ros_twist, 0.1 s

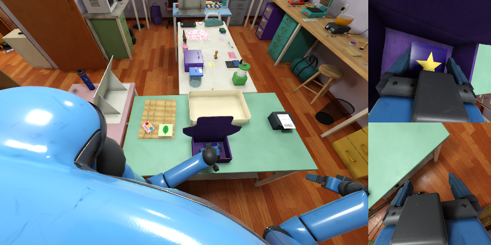R 488 -460 174, 42 0 -91, 0 -100 0, 94. L 471 47 42, 58 5 -81, 48 -83 29, 94. Base. Head 28 56. Camera 93 33 838, 49 26 -83, 47 -88 0

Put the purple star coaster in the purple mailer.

right_twist: {linear: {x: 0.000, y: 0.000, z: 0.000}, angular: {x: 0.00, y: 0.00, z: 0.00}}
right_gripper: {position: 0.094}
left_twist: {linear: {x: -0.002, y: 0.007, z: 0.031}, angular: {x: 0.00, y: 0.00, z: 0.00}}
left_gripper: {position: 0.094}
cmd_vel: {linear: {x: 0.000, y: 0.000}, angular: {z: 0.00}}
head: {pan: 0.00, tilt: 0.00}
